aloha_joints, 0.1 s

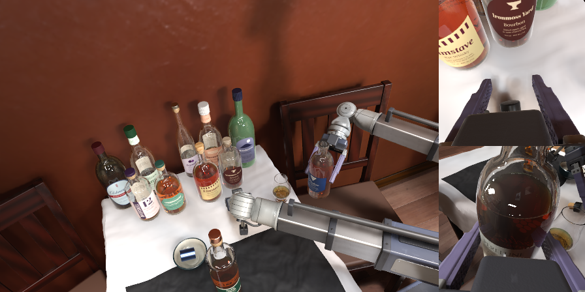R joints -24 116 147 63 -97 -93, 544 280 133, -48 75 -45, 85 53 -1, 71. L joints 44 92 102 38 -69 -64, 634 546 65, 66 -16 -74, -23 -97 0, 54. Torso joints 501. Camera 11 748 922, 71 -20 -67, -38 -92 -13
[0.768, 0.092, 0.102, 0.656, -1.197, -1.123, 0.68, -0.418, 0.116, 0.147, 1.099, -1.700, -1.631, 0.89, 0.501]

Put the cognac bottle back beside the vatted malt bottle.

[0.788, 0.087, 0.097, 0.829, -1.192, -1.234, 0.68, -0.417, 0.116, 0.147, 1.103, -1.701, -1.631, 0.76, 0.501]
